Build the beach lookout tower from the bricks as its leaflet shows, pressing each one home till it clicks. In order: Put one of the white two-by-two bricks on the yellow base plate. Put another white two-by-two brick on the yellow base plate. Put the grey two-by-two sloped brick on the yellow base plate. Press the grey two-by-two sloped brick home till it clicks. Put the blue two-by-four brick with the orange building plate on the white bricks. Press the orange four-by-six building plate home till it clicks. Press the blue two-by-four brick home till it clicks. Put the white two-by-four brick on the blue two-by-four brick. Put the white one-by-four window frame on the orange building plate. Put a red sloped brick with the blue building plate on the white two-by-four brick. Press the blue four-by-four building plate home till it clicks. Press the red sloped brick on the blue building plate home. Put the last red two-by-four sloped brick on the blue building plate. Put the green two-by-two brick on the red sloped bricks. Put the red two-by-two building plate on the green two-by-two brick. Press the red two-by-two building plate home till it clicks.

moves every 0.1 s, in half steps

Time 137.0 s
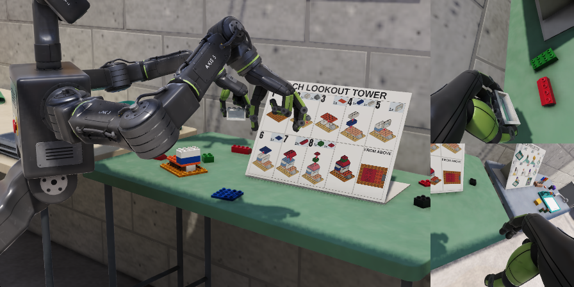C514 R533578592500600500600500497073t515503625i523591625m506591625r490541566l478539559e469565537 L515609773503598519401501515039t515488624i515415625m506455563r490457556l478459551e416577773

L438482411498464502500
L438492407496466501500
R498500500 L437498404498464502500
L436500406498464502500
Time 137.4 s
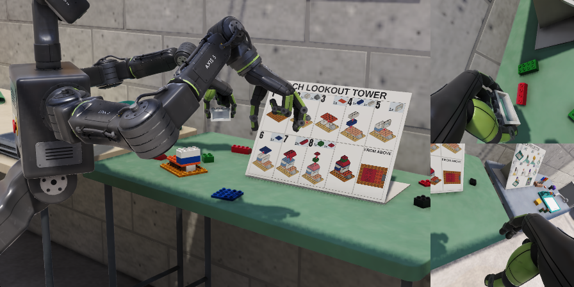C514 R533578592500600500600500497073t515503625i523591625m506591625r490541566l478539559e469565537 L502606754498598518401500488039t515488624i515415625m506455563r490457556l478459551e411575775

L437500404500464502500
L436500406500464502500e533490487
L436500406500466502500
L438502407500470502500e555482473
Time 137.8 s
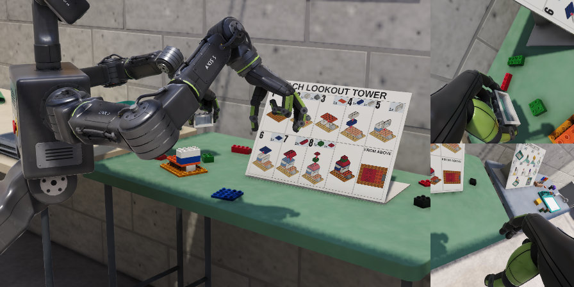C514 R533578592500600500600500497073t515503625i523591625m506591625r490541566l478539559e469566537 L488606734494598517407501463039t515488624i515415625m506455563r490457556l478459551e417574773

L440508407500476502500e556464467
L441516413502482502500e552452468
L454526436499490504500e539458470
L470532461500496502500e526478478
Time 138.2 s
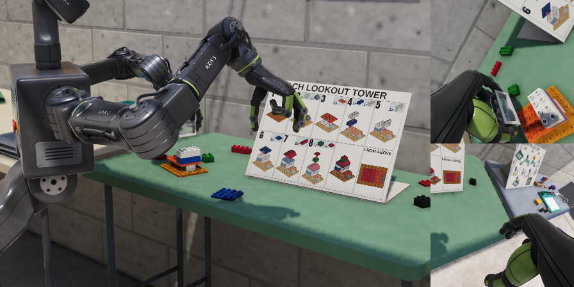C514 R533578592500600500600500497073t515503625i523591625m506591625r490541566l478539559e469565537 L476610717491598517413501450039t515488624i515415625m506455563r490457556l478459551e427566766

L486522484e512492490
hold
L498498500498500502500
hold
